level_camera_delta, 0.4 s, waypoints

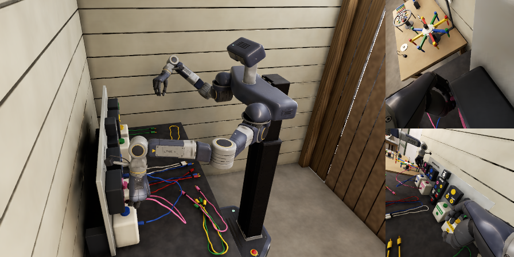R -184 680 1584, -4 94 -35, -59 -30 -75, 24, tips 15 27 124, 24 66 125, 6 67 126, -10 40 66, -21 39 59. L -219 777 763, -27 89 36, -26 -43 86, 7, tips 13 -33 124, 24 -56 126, 5 -54 126, -10 -43 56, -22 -42 51. Base. Camera 1014, 1 51 86, 100 -2 0

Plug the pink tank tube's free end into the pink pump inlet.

R500500501500500500501t500500500i500500500m500500500r500500500l500500500 L501500501500500500511t502504500i500492500m501489499r500502506l501502509
